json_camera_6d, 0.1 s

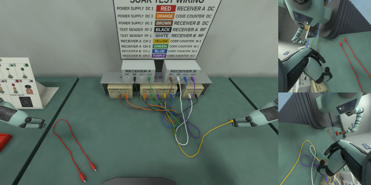R 359 110 390, -10 40 91, -96 20 -20, 10, tips 14 23 90, 14 56 91, 5 36 63. L -352 109 381, 12 40 91, -94 -25 23, 8, tips 15 -24 91, 15 -54 92, 6 -36 62. Base. Head 0 39. Camera 554, 0 -68 -73
{"right": {"position": [0.359, 0.110, 0.390], "rotation": [0.264, 0.893, -0.366, -0.959, 0.204, -0.195], "gripper": 0.010, "thumb": [0.014, 0.023, 0.090], "index": [0.014, 0.056, 0.091], "middle": [0.005, 0.036, 0.063]}, "left": {"position": [-0.352, 0.109, 0.381], "rotation": [-0.317, 0.881, -0.351, -0.941, -0.246, 0.232], "gripper": 0.008, "thumb": [0.015, -0.024, 0.091], "index": [0.015, -0.054, 0.092], "middle": [0.006, -0.036, 0.062]}, "base": [0.000, 0.000, 0.000], "head": [0.000, 0.681]}

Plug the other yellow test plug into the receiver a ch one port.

{"right": {"position": [0.375, 0.110, 0.404], "rotation": [0.143, 0.912, -0.385, -0.988, 0.109, -0.109], "gripper": 0.014, "thumb": [0.014, 0.021, 0.090], "index": [0.014, 0.058, 0.091], "middle": [0.005, 0.036, 0.063]}, "left": {"position": [-0.351, 0.109, 0.380], "rotation": [-0.317, 0.881, -0.352, -0.941, -0.247, 0.231], "gripper": 0.008, "thumb": [0.015, -0.024, 0.090], "index": [0.015, -0.054, 0.091], "middle": [0.006, -0.036, 0.062]}, "base": [0.000, 0.000, 0.000], "head": [0.001, 0.681]}
